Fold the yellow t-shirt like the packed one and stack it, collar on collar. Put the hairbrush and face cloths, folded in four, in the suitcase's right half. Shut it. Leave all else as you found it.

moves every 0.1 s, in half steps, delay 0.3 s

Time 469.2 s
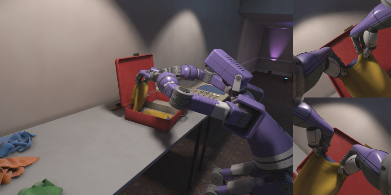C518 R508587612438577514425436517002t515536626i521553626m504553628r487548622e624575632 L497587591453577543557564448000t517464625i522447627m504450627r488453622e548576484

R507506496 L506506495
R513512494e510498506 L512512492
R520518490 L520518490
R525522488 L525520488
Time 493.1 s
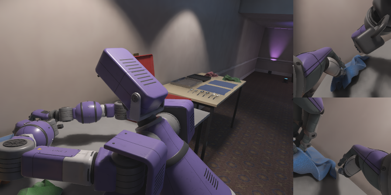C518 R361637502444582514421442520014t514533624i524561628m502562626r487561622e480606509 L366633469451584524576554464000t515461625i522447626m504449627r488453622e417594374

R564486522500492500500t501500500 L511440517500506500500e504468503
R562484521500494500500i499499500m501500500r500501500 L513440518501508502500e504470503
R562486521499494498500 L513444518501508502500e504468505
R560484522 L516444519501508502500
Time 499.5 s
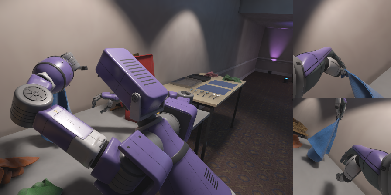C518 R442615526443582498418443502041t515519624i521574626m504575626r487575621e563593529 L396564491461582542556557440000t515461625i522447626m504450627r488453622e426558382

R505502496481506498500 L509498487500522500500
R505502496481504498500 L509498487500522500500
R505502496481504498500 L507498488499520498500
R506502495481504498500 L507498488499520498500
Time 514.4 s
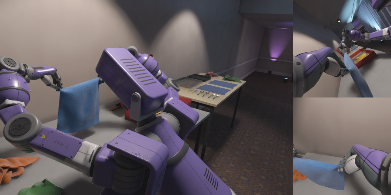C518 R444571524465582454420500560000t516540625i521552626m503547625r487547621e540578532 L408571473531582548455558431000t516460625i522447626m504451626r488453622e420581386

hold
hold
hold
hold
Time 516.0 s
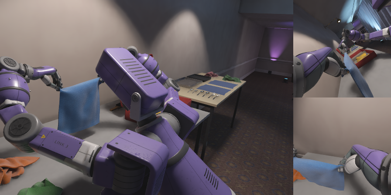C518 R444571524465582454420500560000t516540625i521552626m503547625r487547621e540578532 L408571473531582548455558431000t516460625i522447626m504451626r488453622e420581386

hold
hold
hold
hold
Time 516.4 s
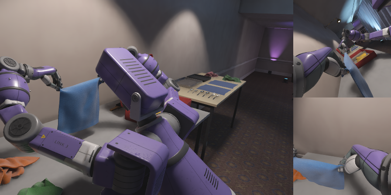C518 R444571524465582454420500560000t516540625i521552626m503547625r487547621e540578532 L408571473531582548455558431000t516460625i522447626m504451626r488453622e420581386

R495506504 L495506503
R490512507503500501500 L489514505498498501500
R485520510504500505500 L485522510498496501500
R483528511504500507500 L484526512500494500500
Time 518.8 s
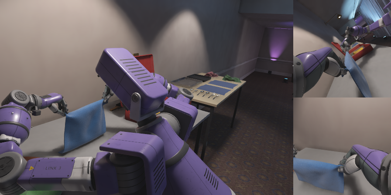C518 R452600519459581458421491560000t516540625i521552626m503547625r487547621e561590529 L416600468528582550460557428000t516460625i522447626m504451626r488453622e417602367

R523526484 L523524484
R524524486 L522526482
R524524486 L523526484
R523526484 L523524484e506510472
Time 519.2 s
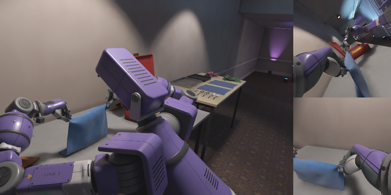C518 R456605516459581458421491560000t516540625i521552626m503547625r487547621e566591527 L420605464528582550460557428000t516460625i522447626m504451626r488453622e418606361

R523524484 L523524484e506508472
R523522484e527510487 L522524482
R523524484e524512486 L522524482
R523524484 L523524484
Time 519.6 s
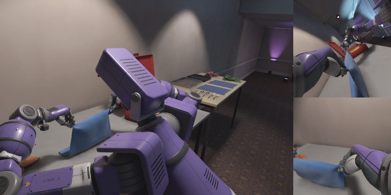C518 R461610512460581458421491560000t516540625i521552626m503547625r487547621e573592524 L425610461528582550460557428000t516460625i522447626m504451626r488453622e419610356

R523524484 L523524484
R523524484 L523524484
R522522485 L521522483
R520518486 L520518486
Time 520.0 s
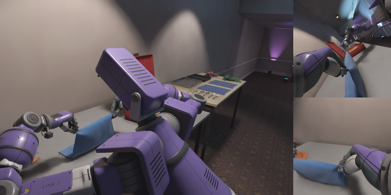C518 R466615509459581458421491560000t516540625i521552626m503547625r487547621e578594521 L430615458528582550460557428000t516460625i522447626m504451626r488453622e421612350

R517516489 L514516488
R513512494 L510510493
L505506496
hold
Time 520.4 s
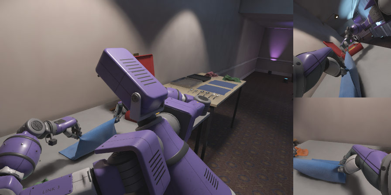C518 R470620506460581458421491560000t516540625i521552626m503547625r487547621e584594517 L435620454528582550460557428000t516460625i522447626m504451626r488453622e423615346

L500500500
hold
hold
R495500503499500498500 L495500503
R486500507499500494500 L489502505502500499500
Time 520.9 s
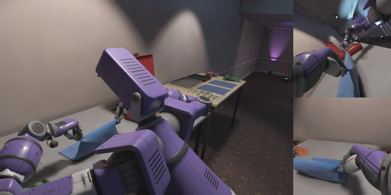C518 R472621505460581458420491560000t516540625i521552626m503547625r487547621e585594516 L436621454528582550460557428000t516460625i522447626m504451626r488453622e424616344

R479502512497500490500 L482504509
R477504516497500490500 L479506512504502498500
R475506517497500488500 L478508513504502498500
R472506516497500488500 L478510513504502498500
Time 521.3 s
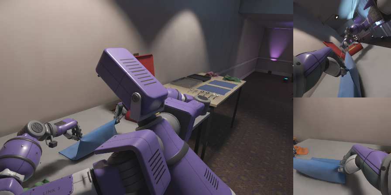C518 R470621506462582458420494560000t516540625i521552626m503547625r487547621e583594517 L434621454528581551461558429000t516460625i522447626m504451626r488453622e424616345

R474508515498500487500 L478510513504502498500e498506514
R474508515498500487500 L478512511504500498500
R474510515497500488500 L478514511504500498500
R476514514497500490500 L480518510504500498500
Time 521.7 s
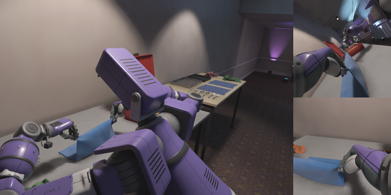C518 R465622509469584456420502560000t516540625i521552626m503547625r487547621e575593523 L430623457530580552461561431000t516460625i522447626m504451626r488453622e423618349

R478516513499500489500 L483518511504500498500
R479518512499500489500 L483520511504500498500
R478520511497500490500 L482522509504500498500
R480522510498500492500 L484522508504500498500
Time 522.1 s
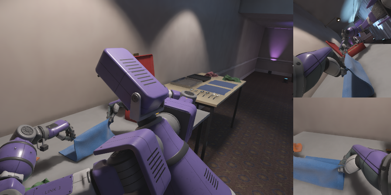C518 R460625512476586454421510560000t516540625i521552626m503547625r487547621e566592527 L425626460532578555461563433000t516460625i522447626m504451626r488453622e423620352

R480522510500498491500 L486524507504500498500
R481522511499498489500 L486524507504500498500
R481522511497500488500 L487524509504500498500
R481522511497500488500 L487524509504500498500
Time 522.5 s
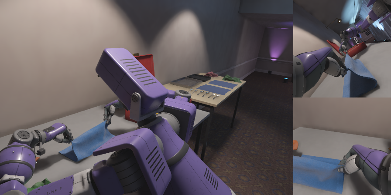C518 R455629515483586453421517559000t516540625i521552626m503547625r487547621e559592530 L422630462533576557462565434000t516460625i522447626m504451626r488453622e424624355

R480522510497500488500 L487524506504500498500
R482524509497500488500 L487526506
R482526509497498488500e467496505 L487526506502498499500e503508510
R484526508497498488500 L489526505504498498500e503508510
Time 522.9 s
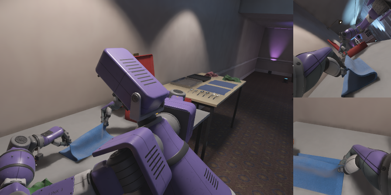C518 R452634517490586451422524558000t516540625i521552626m503547625r487547621e552592532 L419635464534574559463568436000t516460625i522447626m504451626r488453622e425627358

R486522507497500490500 L489524505504500498500
R487522506497500490500 L491522504
R490518507496500493500 L493518504502500499500
R493512504497500495500 L496514502
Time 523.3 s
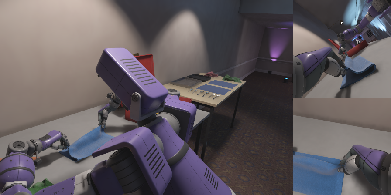C518 R448639518498586448424533557000t516540625i521552626m503547625r487547621e545592533 L417641465535572560465570438000t516460625i522447626m504451626r488453622e426630360

R496506502 L498506501
hold
hold
hold
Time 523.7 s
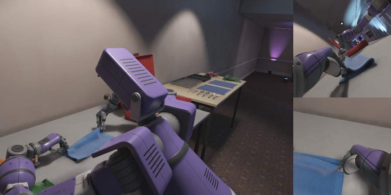C518 R447642519502584446426537556000t516540625i521552626m503547625r487547621e540593533 L415644465535571561465571438000t516460625i522447626m504451626r488453622e427632362

hold
Le489480492
Le480464487
Le479456488
Le482458491
Le484458495
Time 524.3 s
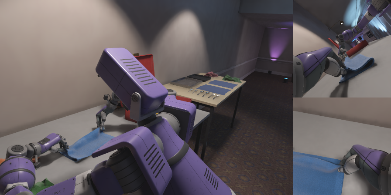C518 R447643520502585447426537556000t516540625i521552626m503547625r487547621e540593533 L415644466535571561465570438000t516460625i522447626m504451626r488453622e426630362

L500500500e485458496
Le484456499
Le487464500
hold
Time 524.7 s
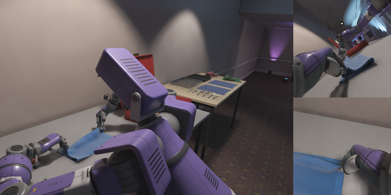C518 R447643520502585447426537556000t516540625i521552626m503547625r487547621e540593533 L415644465535571561465570438000t516460625i522447626m504451626r488453622e422621360

hold
hold
hold
R498500501t505543474i497473486m502490493r500502500 L497498499t505457474i497526486m501514491r500498500
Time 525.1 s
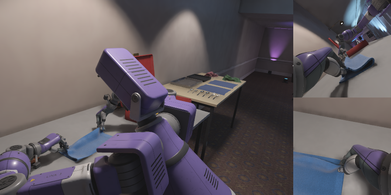C518 R447643520502585447426537556000t516540625i521552626m503547625r487547621e540593533 L415644466535571561465570438000t516460625i522447626m504451626r488453622e420614359

R497498504t502524488i498488494m501501497r500508501 Lt502475488i498513494m500503496r499492501
Rt500499498i500506499m500513501r499517502 L497498499t499499497i499496498m500490499r499486500
R498500501t499489499i500512499m500517501r500512500 Lt499509499i500491499m500487499r500490500
Rt500487500i501511498m501516501r501509499 Lt499510500i500492499m500489500r500491500
R500500500t500488501i500509500r501504499 Lt499510501i500494500m500494500
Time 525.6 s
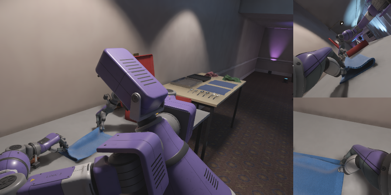C518 R446642520502585447426537556000t515540624i520553626m504549624r487552622e539593533 L415644465535571561465570438000t516460625i521445626m504449626r487448622e420614359

Rt500496500i500502500m500502500 Lt500503500i500499500m500499500r500497500
hold
Rt500501500 Lt500499500
Rm500499500
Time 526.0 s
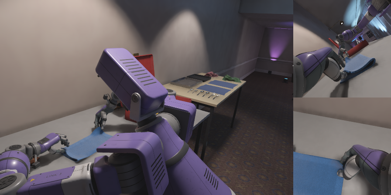C518 R446642520502585447426537556023t515528624i521566625m504566625r488564622e539593533 L415644465535571561465570438018t515470624i521437625m504437625r487437622e420614359

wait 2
R500492504503498501500t500493500i500507500m500507500r500508500 L494500492t500507500i500493500m500493500r500493500
R500482509506498504500i500508500m500508500 L487498482t500510500i500490500m500490500r500490500e506512490
R502472513510498506500t500494500 L481498469m500492500e506516486
R502466513513498509500 L477498467e507514483
R502462508518492509500 L479496470496500502500e504504485
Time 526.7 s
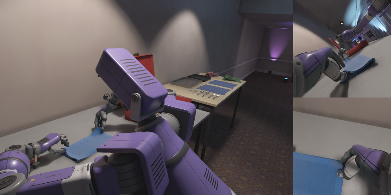C518 R446642520502585447426537556024t515527624i521566625m504566625r488566622e539593533 L414644465535571561465570438019t515470624i521436625m504436625r487435622e420614359

R499460503522486509500 L485492478491500504500e500492487
R502464499525482506500 L493488486487500509500e496484491
R505470496524478504500 L497484490485500510500e496484493
R505472491524476504500 L500478491485500510500e496482493
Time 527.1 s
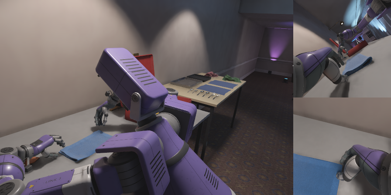C518 R446635523499590455422527557036t515522624i521572625m504573625r488572622e542591533 L410643459535572560464570438036t515479624i521428625m504428625r487427622e421617356

R506472490524476504500 L502474490485500510500e495480494
R510474488526476503500 L505470491482500509500
R512476488527476505500 L505466493482500509500
R514480487524478504500 L506464495485500510500
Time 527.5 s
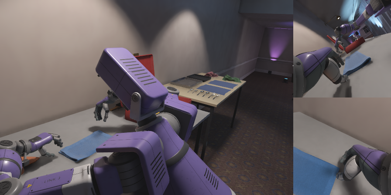C518 R447629523501596472413514548036t515522624i521572625m504573625r488573622e542589533 L409640456530580553460560431036t515479624i521428625m504428625r487427622e421613354

R514484487520480504500 L508468494487500509500
R513488489515484504500 L507474496489500505500
R510492493512488501500 L505480497491500504500
R505498496
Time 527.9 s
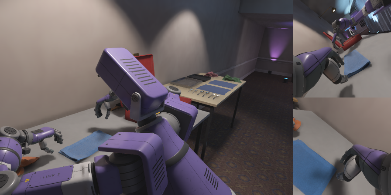C518 R449624521501600491406504534036t515522624i521572625m504573625r488573622e544588533 L410634454524587542456549424036t515479624i521428625m504428625r487427622e419606352

L500496500
R500502500500500500500
R500500500
R499500503t500496500i500503500m500503500r500504500
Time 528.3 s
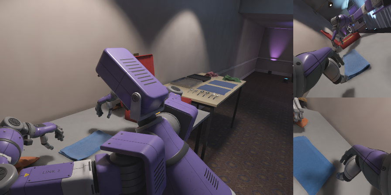C518 R451622520500600500403500526036t515522624i521572625m504573625r488573622e546588533 L411629453521591537455542421036t515479624i521428625m504428625r487427622e419602352

R492500515505504497500t500493500i500507500m500507500r500507500
R485500532513510496500
R477502554520516495500
R474502569523518493500
R474502575527520491500
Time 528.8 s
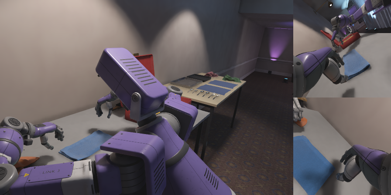C518 R451622521501600502404500527042t515518624i521576625m504576625r488576622e545588533 L411629453521591537455542421036t515479624i521428625m504428625r487427622e419602352

R476502574529522490500
R479504575530522492500e460490500
R481506579530522492500
R484504581529520490500
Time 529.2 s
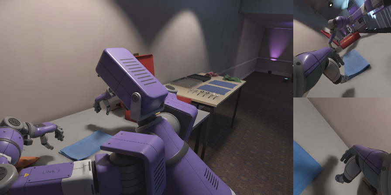C518 R446622535507598517408500539049t515515624i521579625m504579625r488579622e538587533 L411630453521591537455542421036t515479624i521428625m504428625r487427622e419602352

R489508581526520489500
R490514585524520490500
R494522588522518489500
R499528588520518490500e464506495
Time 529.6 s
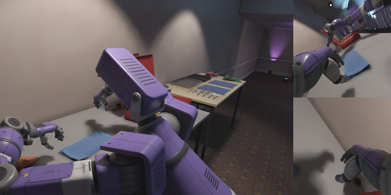C518 R442623552518592534415497552050t515515624i521579625m504579625r488579622e529586533 L411630453521591537455542421036t515479624i521428625m504428625r487427622e419602352

R501536589520518490500e468504494
R504538585518516491500e468512494
R507542583517514489500e465520493
R509544578515514490500e462524492
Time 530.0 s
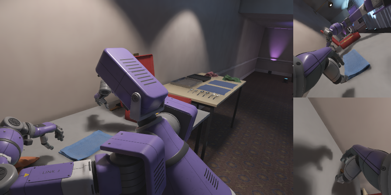C518 R442627570530584544423494563050t515515624i521579625m504579625r488579622e522587532 L411630453521591537455542421036t515479624i521428625m504428625r487427622e419602352

R508540570514512493500e466520490
R509534554511508495500
R508524539507506496500
R503512521
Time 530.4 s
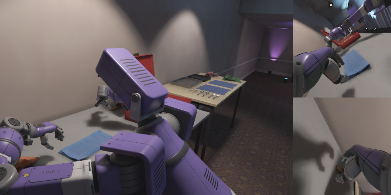C518 R444634588542576550430492571050t515515624i521579625m504579625r488579622e514591530 L411630453521591537455542421036t515479624i521428625m504428625r487427622e419602352

R501504506
R500500500502500499500
hold
hold
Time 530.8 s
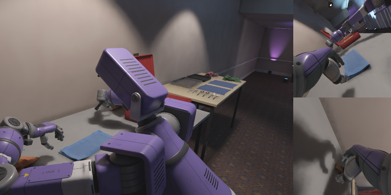C518 R445639597547572552434490574050t515515624i521579625m504579625r488579622e509594529 L411630453521591537455542421036t515479624i521428625m504428625r487427622e419602352

hold
hold
R503506510
R504512522
R508518534
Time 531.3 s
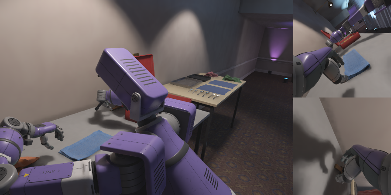C518 R445639597547571552434490574050t515515624i521579625m504579625r488579622e509594529 L411630453521591537455542421036t515479624i521428625m504428625r487427622e419602352

R509520540
R513524545
R513524545
R514522542
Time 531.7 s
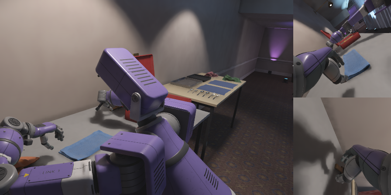C518 R446642601547571552433490574050t515515624i521579625m504579625r488579622e508595528 L411630453521591537455542421036t515479624i521428625m504428625r487427622e419602352

R515518539
R511514528
R510510520
R504506509
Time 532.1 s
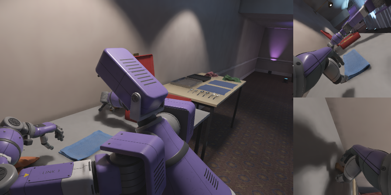C518 R449647610547571552434490574050t515515624i521579625m504579625r488579622e504599527 L411630453521591537455542421036t515479624i521428625m504428625r487427622e419602352

R502502504
hold
hold
Rt501499500
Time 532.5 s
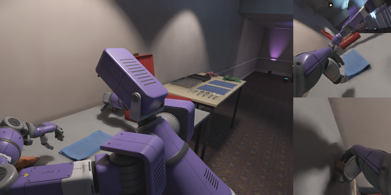C518 R451649614547571552433490574050t514515624i521579625m504579625r488579622e502601525 L411630453521591537455542421036t515479624i521428625m504428625r487427622e419602352

hold
Rt501499501
R499502503
hold
Rt502499500
R500502500
hold
Rt502505500i500496500m500495500r500495500
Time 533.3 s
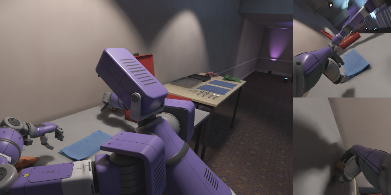C518 R451649615547571552434490574050t514514625i521579625m504579625r488579622e501601525 L411630453521591537455542421036t515479624i521428625m504428625r487427622e419602352

Rt501505500
Ri500495500m500495500r500495500
Rt501505500i500496500m500496500r500495500
Ri500496500m500496500r500495500
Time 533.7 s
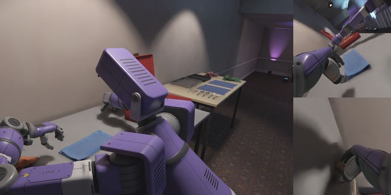C518 R451649615547571552434490574049t514514624i521579625m504578625r488578622e501601525 L411630453521591537455542421036t515479624i521428625m504428625r487427622e419602352

Rt501505500i500496500m500496500r500495500
Rt501505500i500497501m500496501r500495500
Rt501505500i500496501m500496501r500495500
Rt501505500i500496500m500495500r500495500
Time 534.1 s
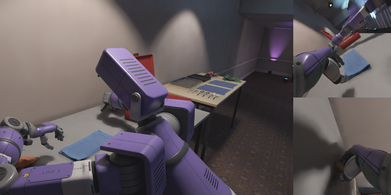C518 R451649615547571552434490574038t514520625i521573625m504572625r488571622e501601525 L411630453521591537455542421036t515479624i521428625m504428625r487427622e419602352

Rt501505500i500493500m500494500r500495500
Rt501505500i500493500m500499500r500495500
Rt501501500i500494500r500495500
Ri500493499r500495500
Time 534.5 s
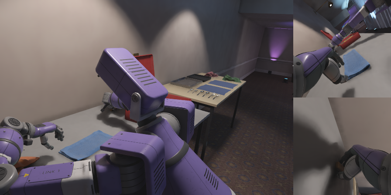C518 R451649615547571552433490574028t514525625i521568626m504567626r488565622e501601525 L411630453521591537455542421036t515479624i521428625m504428625r487427622e419602352

Rt501509498i500493498m500496499
Rt503528490i499485494m501490496
Rt505542479i499477489m501486494
Rt505541479i499475488
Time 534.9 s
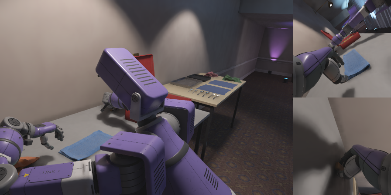C518 R451649615547571552433489574022t515527625i521563626m504566626r488559622e501601525 L411630453521591537455542421036t515479624i521428625m504428625r487427622e419602352

Rt503531486i499478491m500488495
Rt502529487i499476490
Rt502528488
Rt502527489i501477491
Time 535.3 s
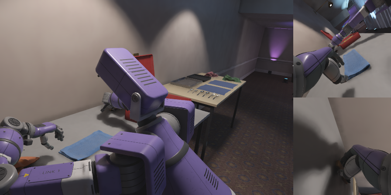C518 R451649615547571552433489574016t516533623i521563626m504565626r488557622e501601525 L411630453521591537455542421036t515479624i521428625m504428625r487427622e419602352

R496500491t502529487i500476490
R488498475
R478498455t503533484i497474489m501487494
R470496439t505537481i495473487m501485493e512482507
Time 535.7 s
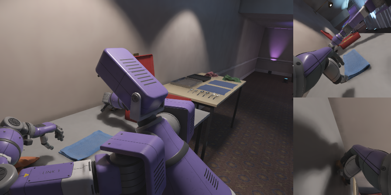C518 R451649615547571552434489574016t516533623i521563626m503564625r488557622e501601525 L411630453521591537455542421036t515479624i521428625m504428625r487427622e419602352

R466492430t507538479i496470485m501491496
R466486426t506540478i500467484m501494499r500498500
R468486426t507539479i498466483m501498501
R468488426498500501500
